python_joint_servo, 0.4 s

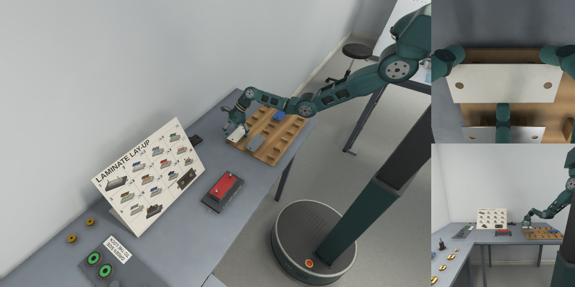R joints -20 36 56 32 -69 123, 565 235 28, 0 0 -100, -32 -95 0, 88, tips 0 -54 152, 45 26 152, -44 26 152. Torso joints 811. Base. Camera -84 947 934, 52 -46 -72, -66 -75 -1
arm.servo_j([-0.351, 0.630, 0.986, 0.566, -1.196, 2.144])
arm.gripper.move(0.088)
arm.move_thumb(0.000, -0.054, 0.152)
arm.move_index(0.045, 0.026, 0.152)
arm.move_middle(-0.044, 0.026, 0.152)
torso.move(0.811)
base.move(0.000, 0.000, 0.000)

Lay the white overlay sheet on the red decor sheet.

arm.servo_j([-0.350, 0.629, 0.988, 0.567, -1.197, 2.144])
arm.gripper.move(0.083)
arm.move_thumb(0.000, -0.049, 0.152)
arm.move_index(0.043, 0.025, 0.152)
arm.move_middle(-0.043, 0.025, 0.152)
